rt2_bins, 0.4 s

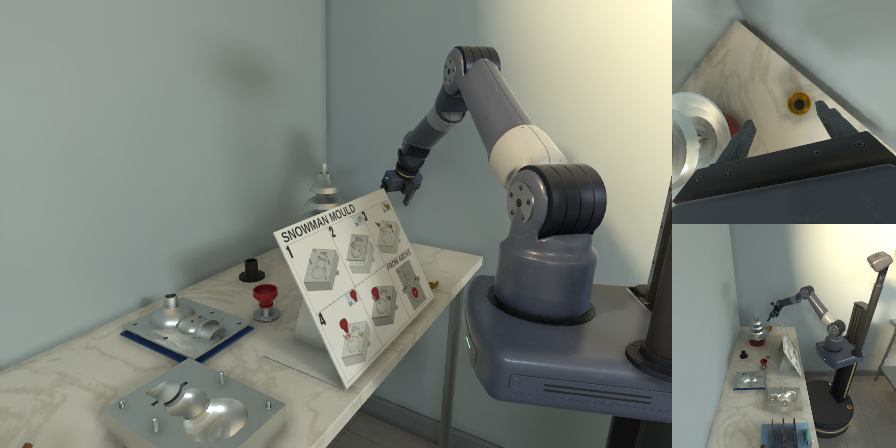R 353 -633 159, 30 -40 -87, -81 -59 -1, 88. Base. Camera 256 714 504, 19 -94 -29, -98 -20 0

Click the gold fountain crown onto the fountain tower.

0 122 108 76 126 127 119 51 128 128 128
